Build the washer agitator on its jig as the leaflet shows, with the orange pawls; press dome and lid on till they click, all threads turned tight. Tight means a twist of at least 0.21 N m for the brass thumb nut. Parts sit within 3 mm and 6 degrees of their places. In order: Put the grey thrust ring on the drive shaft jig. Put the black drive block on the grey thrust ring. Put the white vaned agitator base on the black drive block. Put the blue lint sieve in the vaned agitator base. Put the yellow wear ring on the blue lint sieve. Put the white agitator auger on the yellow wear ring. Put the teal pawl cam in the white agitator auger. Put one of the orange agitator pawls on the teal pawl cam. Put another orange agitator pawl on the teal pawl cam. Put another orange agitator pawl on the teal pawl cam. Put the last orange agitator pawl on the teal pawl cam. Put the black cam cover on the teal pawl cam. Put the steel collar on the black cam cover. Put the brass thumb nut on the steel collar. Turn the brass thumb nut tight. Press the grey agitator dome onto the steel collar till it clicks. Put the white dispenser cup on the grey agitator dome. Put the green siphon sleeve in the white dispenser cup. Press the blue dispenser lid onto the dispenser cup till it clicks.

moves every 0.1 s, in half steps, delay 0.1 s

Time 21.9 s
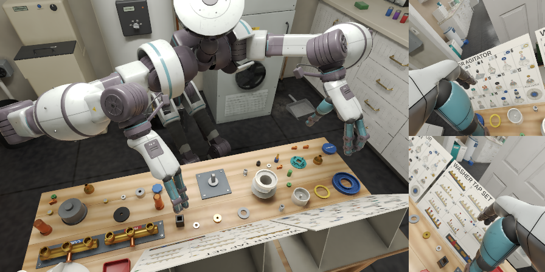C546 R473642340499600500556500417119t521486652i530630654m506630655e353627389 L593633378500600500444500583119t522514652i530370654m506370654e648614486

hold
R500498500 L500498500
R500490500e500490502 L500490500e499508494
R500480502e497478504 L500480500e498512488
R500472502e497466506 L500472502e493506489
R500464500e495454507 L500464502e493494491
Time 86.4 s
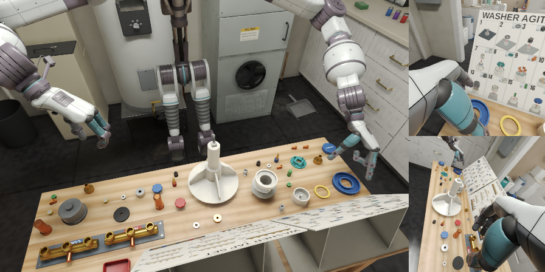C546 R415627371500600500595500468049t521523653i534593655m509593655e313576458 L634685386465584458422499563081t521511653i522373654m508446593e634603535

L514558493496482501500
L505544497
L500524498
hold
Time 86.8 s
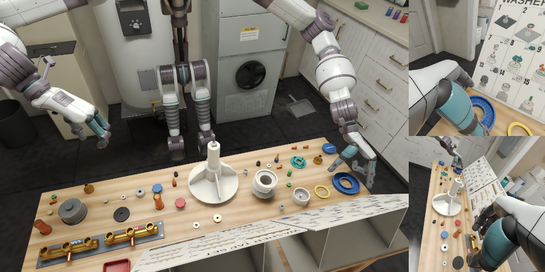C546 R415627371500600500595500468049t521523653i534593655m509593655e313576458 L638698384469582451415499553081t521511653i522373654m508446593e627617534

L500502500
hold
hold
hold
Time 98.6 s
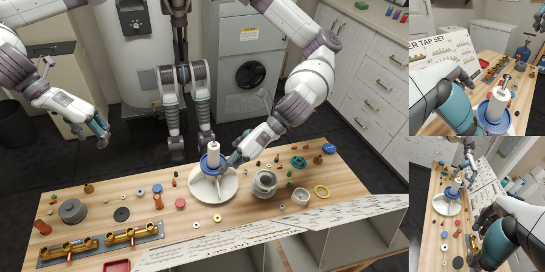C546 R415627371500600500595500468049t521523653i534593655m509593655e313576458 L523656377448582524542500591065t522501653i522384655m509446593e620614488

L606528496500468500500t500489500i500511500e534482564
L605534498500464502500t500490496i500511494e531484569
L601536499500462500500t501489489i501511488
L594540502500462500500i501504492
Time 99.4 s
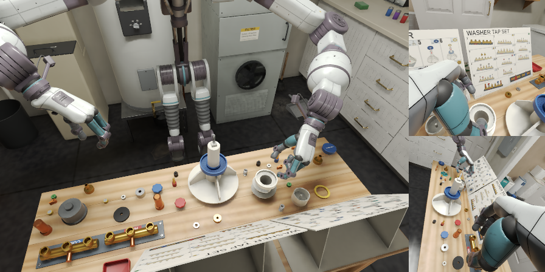C546 R415627371500600500595500468049t521523653i534593655m509593655e313576458 L565669375442581495490500600038t522482645i523403643m509446593e630608513

L582540501500460498500t500500498i500499500
L584542500499460498500i499497503
L586544500498460500500
L588548501500460500500
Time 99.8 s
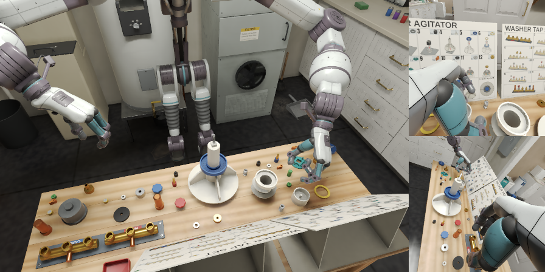C546 R415627371500600500595500468049t521523653i534593655m509593655e313576458 L581677375446582480466500594036t523481640i523403642m509446593e631609519

L590550501500460498500
L595556500500462498500e480538522
L586560500499468498500
L570562498499476498500
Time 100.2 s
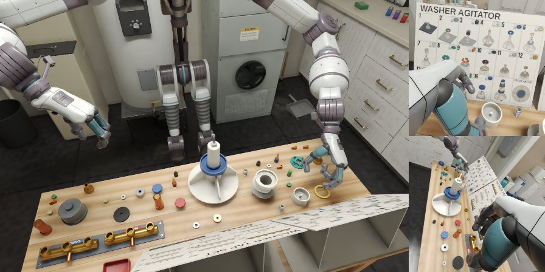C546 R415627371500600500595500468049t521523653i534593655m509593655e313576458 L603688374454582465439499579037t523481641i523403642m509446593e627617525

L544558498500484498500
L519548498
L502534500
hold
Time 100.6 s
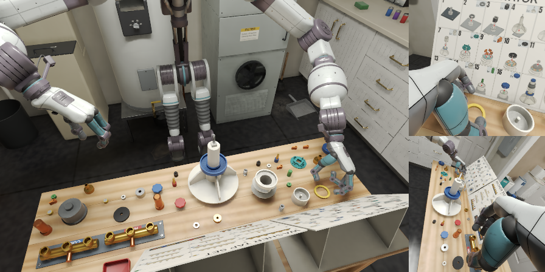C546 R415627371500600500595500468049t521523653i534593655m509593655e313576458 L611699374458582461432500573037t523481641i523403642m509446593e623623525

L498504500
hold
hold
hold
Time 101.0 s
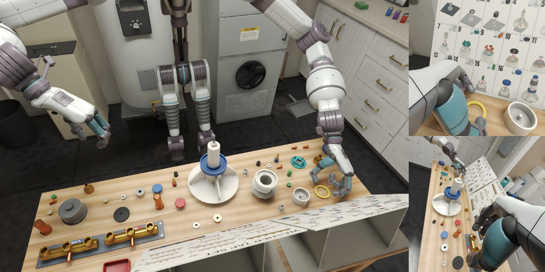C546 R415627371500600500595500468049t521523653i534593655m509593655e313576458 L611700374458582461432500573037t523481641i523403642m509446593e622624525

hold
L502504500
L503508503
L503510503
L502510500
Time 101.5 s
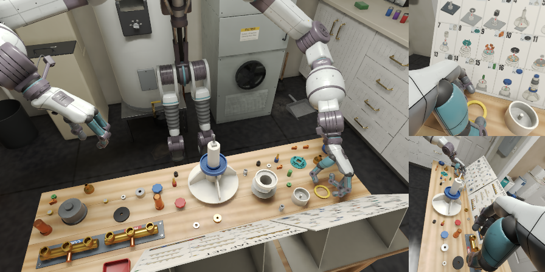C546 R415627371500600500595500468049t521523653i534593655m509593655e313576458 L611701374458582461432500573037t523481641i523403642m509446593e622624525

L500510500
L500510500
L500512500
L500512500
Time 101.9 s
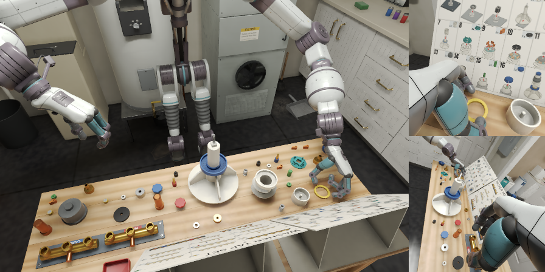C546 R415627371500600500595500468049t521523653i534593655m509593655e313576458 L612703374458582461432500573037t523481641i523403642m509446593e622625525

L500510500
L500510500
L498510500
L500510500
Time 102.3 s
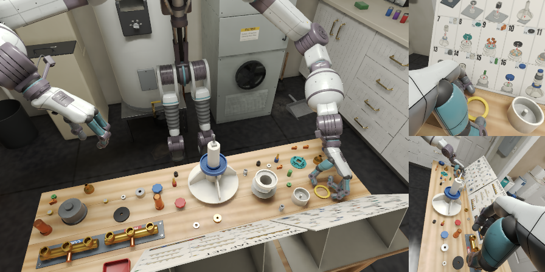C546 R415627371500600500595500468049t521523653i534593655m509593655e313576458 L612706374458582461432500573037t523481641i523403642m509446593e621626524

L500510500
L500512500
L500512500
L500500502
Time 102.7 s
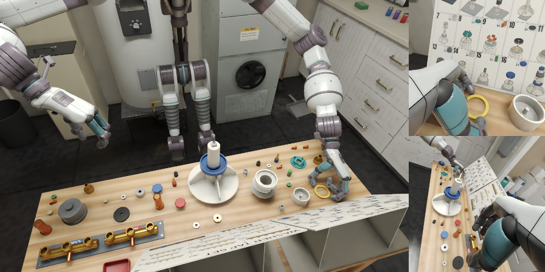C546 R415627371500600500595500468049t521523653i534593655m509593655e313576458 L612707374458582461432500573037t523481641i523403642m509446593e620627524

Lt499499500
hold
L500500498
hold
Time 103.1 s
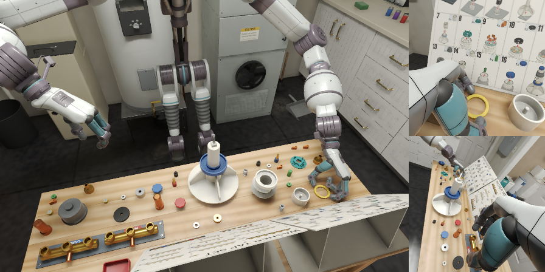C546 R415627371500600500595500468049t521523653i534593655m509593655e313576458 L612707374458582461432500573036t523480641i523403642m509446593e620627524

hold
L499504498t501497495i501503495
L497508497t502495493i502505493
hold
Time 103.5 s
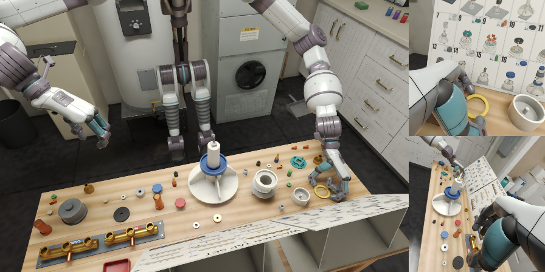C546 R415627371500600500595500468049t521523653i534593655m509593655e313576458 L611708374458582461432500573032t523478637i524406638m509446593e620628524

Lt500500501i500500501
Lt499499503i500502502m500500499
Lm500500496
Lt500497499i500504498
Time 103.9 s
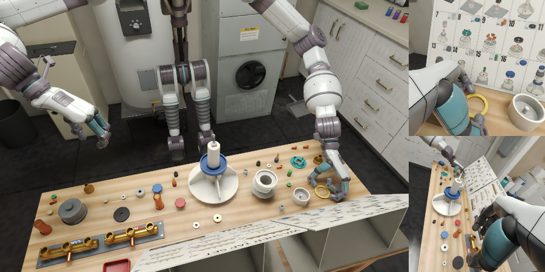C546 R415627371500600500595500468049t521523653i534593655m509593655e313576458 L611708374458582461432500573030t524477637i524407638m509446592e620628523

Li500503498m500500496
Lm500500497
hold
L500500500t500496499m500500498
L500488500i500504499m500500498
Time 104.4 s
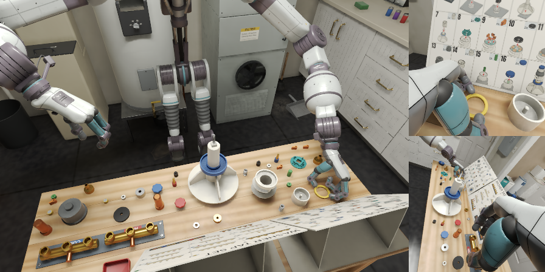C546 R415627371500600500595500468049t521523653i534593655m509593655e313576458 L611708374458582461432500573030t524477636i524408637m509446587e620628524

L498474500t500495499m500500498
L492460498500502500500t501494499i501505499m500500497
L481454502500504500500i501506498
L460440503500510500500t501493498m500499497
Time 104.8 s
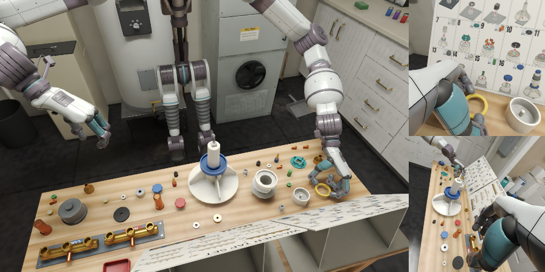C546 R415627371500600500595500468049t521523653i534593655m509593655e313576458 L610702374458582461432500573030t524476636i524408637m509446584e622625525

L441432505500516500500i501507498
L431424504500522500500t500492498m500499498
L422426506500526500500
L421424506500528500500t500491498i501508498m500500498e530446487
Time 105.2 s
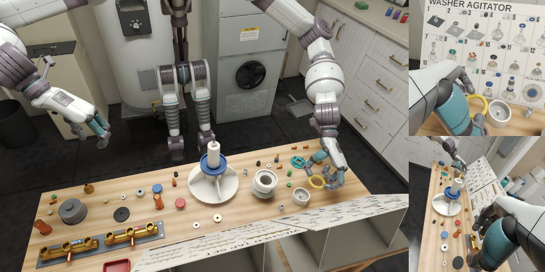C546 R415627371500600500595500468049t521523653i534593655m509593655e313576458 L599690375455582465440501580030t524476636i524408637m509445582e625619526

L418426507501530502500
L419424505501532502500
L416428507501534502500
L415428504500536502500
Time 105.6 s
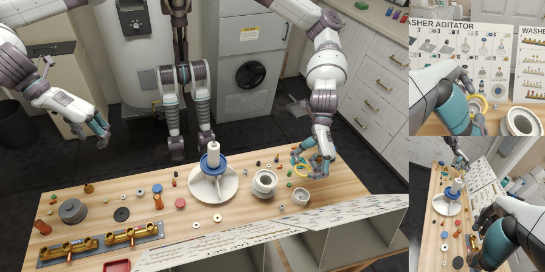C546 R415627371500600500595500468049t521523653i534593655m509593655e313576458 L582674377449582475457501590030t524476636i524408637m509445580e631610523

L415428504500538502500
L415430504502538500500
L413430504502536500500
L410432505500536502500
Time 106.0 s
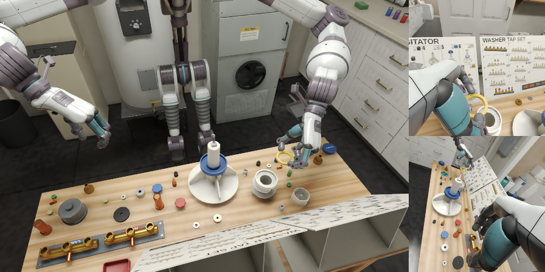C546 R415627371500600500595500468049t521523653i534593655m509593655e313576458 L563659379444582489482500598030t524476636i524408637m509445580e632604516

L411432503500536502500
L409434503500536502500
L406436504501536502500
L404438506502534500500
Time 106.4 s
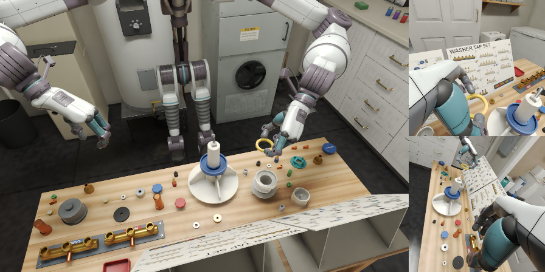C546 R415627371500600500595500468049t521523653i534593655m509593655e313576458 L544645380443582504507501600030t524476636i524408637m509445580e631605506

L402440505500532500500e478504427
L400448505500530500500
L400456505501526502500
L402476507500522502500
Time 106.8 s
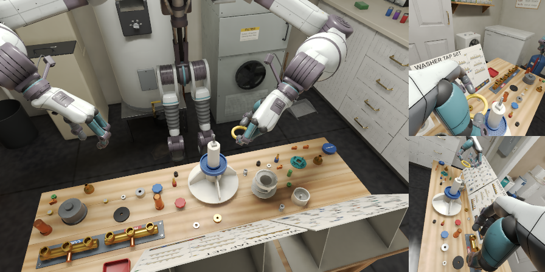C546 R415627371500600500595500468049t521523653i534593655m509593655e313576458 L521632383446582519533500594030t524476636i524408637m509445580e624607487

L410504507500520500500
L439532506500514500500
L473550502
L496556499500502502500
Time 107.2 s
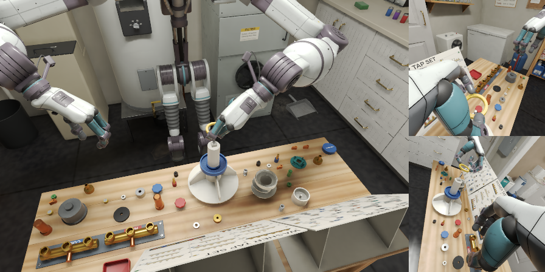C546 R415627371500600500595500468049t521523653i534593655m509593655e313576458 L505634384449582525544500590030t524476636i524408637m509445580e617613480

L502554500
L502546500
L500538500e498506508
L498522500
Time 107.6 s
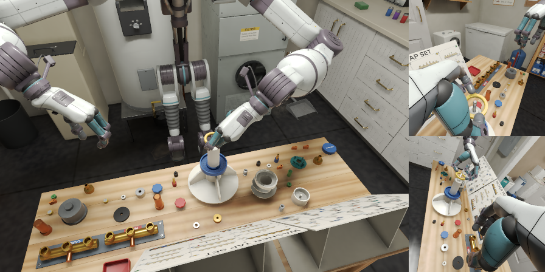C546 R415627371500600500595500468049t521523653i534593655m509593655e313576458 L505645384448582526545500589030t524476636i524408637m509445580e616616482

L500506500
hold
hold
hold
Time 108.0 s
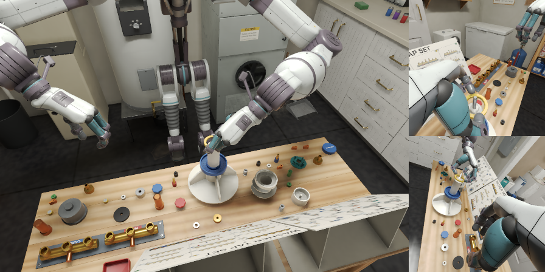C546 R415627371500600500595500468049t521523653i534593655m509593655e313576458 L505647384448582525545500589030t524476636i524408637m509445580e616616482

hold
L502508500501500496500
L503514503499500494500
L503516503
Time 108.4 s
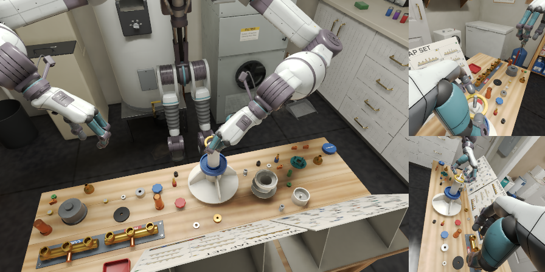C546 R415627371500600500595500468049t521523653i534593655m509593655e313576458 L505648384450583525545499589030t524476636i524408637m509445580e616616482

L501516502
L500516500
L500516500
L500520500
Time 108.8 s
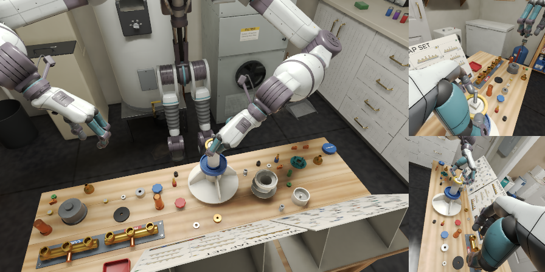C546 R415627371500600500595500468049t521523653i534593655m509593655e313576458 L505651385451583525545500589030t524476636i524408637m509445580e616617483

L500526500
L500536500
L500544498
L500550500
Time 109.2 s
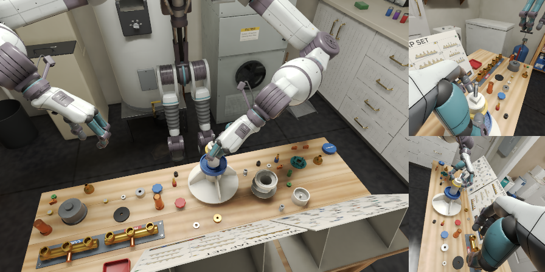C546 R415627371500600500595500468049t521523653i534593655m509593655e313576458 L505659385451583525545499589030t524476636i524408637m509445580e614620484

L500552500
L500546500
L500538500
L500526500
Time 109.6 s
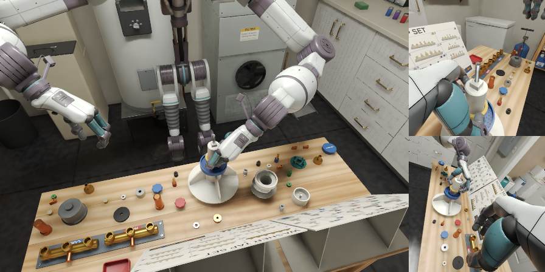C546 R415627371500600500595500468049t521523653i534593655m509593655e313576458 L506669385451583525545499589030t524476636i524408637m509445580e612624486

L500518500
L500514500
L500514500
L500512500
